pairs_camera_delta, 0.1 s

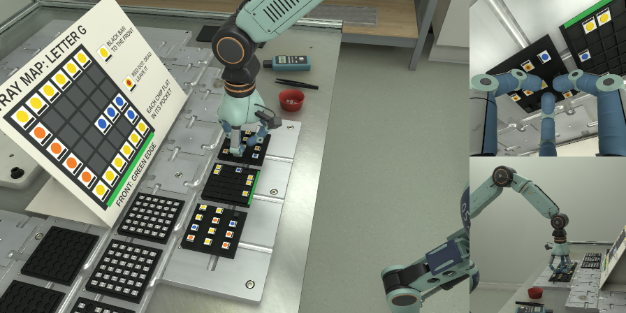R 17 -23 854, 5 71 70, -97 21 -15, 16, tips 0 -16 133, 13 8 133, -13 8 133. Base. Camera 606, -5 -71 -70

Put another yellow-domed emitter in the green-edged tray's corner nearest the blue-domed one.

position x=+1 y=-6 z=+9 rotation rx=+0.1 ry=+0.0 rz=+0.1 thumb thumb_x=+0 thumb_y=+0 thumb_z=+0 index index_x=+0 index_y=+0 index_z=+0 middle middle_x=+0 middle_y=+0 middle_z=+0
